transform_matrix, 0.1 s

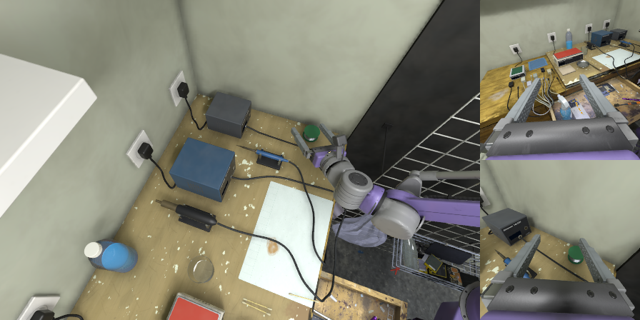R 494 -484 934, 53 -78 -32, -84 -53 -9, 80. L 158 363 1051, 91 -30 -28, -32 -95 -4, 80. Camera 535 -9 1564, 16 -44 -89, -94 -34 -1
right matrix: 0.101 -0.840 0.532 0.494 -0.316 -0.535 -0.784 -0.484 0.943 -0.089 -0.320 0.934; gripper: 0.080
left matrix: 0.256 -0.323 0.911 0.158 -0.128 -0.945 -0.299 0.363 0.958 -0.040 -0.283 1.051; gripper: 0.080

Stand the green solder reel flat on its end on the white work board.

right matrix: 0.116 -0.908 0.402 0.487 -0.410 -0.413 -0.813 -0.501 0.905 -0.070 -0.420 0.911
